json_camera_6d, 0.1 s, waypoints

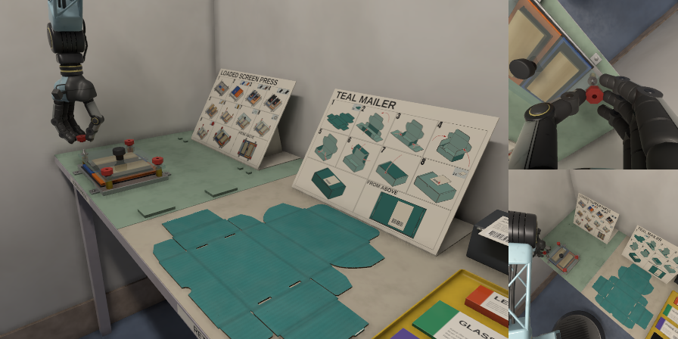R -527 -109 1148, -1 93 37, -99 -6 11, 25, tips 0 -24 176, 30 18 178, 0 25 179, -30 19 178. Base. Camera 435, 1 -93 -37
{"arm": {"position": [-0.527, -0.109, 1.148], "rotation": [-0.126, 0.365, -0.922, -0.992, -0.057, 0.113], "gripper": 0.025, "thumb": [0.000, -0.024, 0.176], "index": [0.030, 0.018, 0.178], "middle": [0.000, 0.025, 0.179], "ring": [-0.030, 0.019, 0.178]}, "base": [0.000, 0.000, 0.000]}

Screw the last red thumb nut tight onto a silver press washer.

{"arm": {"position": [-0.526, -0.099, 1.144], "rotation": [-0.132, 0.367, -0.921, -0.991, -0.060, 0.118], "gripper": 0.011, "thumb": [0.000, -0.021, 0.175], "index": [0.030, 0.019, 0.178], "middle": [0.000, 0.018, 0.177], "ring": [-0.030, 0.020, 0.177]}, "base": [0.000, 0.000, 0.000]}
